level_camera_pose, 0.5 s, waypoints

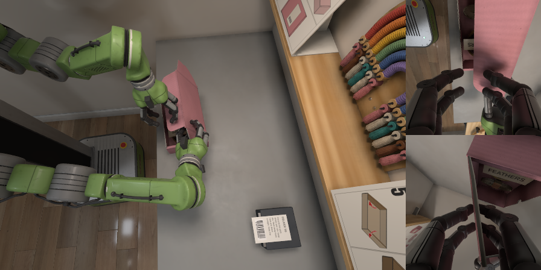R -45 632 263, 3 47 88, -92 37 -16, 0, tips 18 -4 146, 18 8 146, -18 11 146, -18 -1 145. L -140 588 280, 14 97 -19, 98 -11 17, 32, tips 18 24 146, 18 -24 147, -18 -24 147, -18 25 147. Base. Camera 799, -2 94 35, 100 2 0
R489658316503547588408537484000t500500500i500500500m500500500r500500500 L465647320514597481598489517032t500500500i500500500m500500500r500500500 B500500500

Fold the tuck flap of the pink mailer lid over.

R488658316504546589408537485001t500524485i500466478m500462476r500528480 L465649320513597480598491517035t501503502i500499500m500499500r500501500
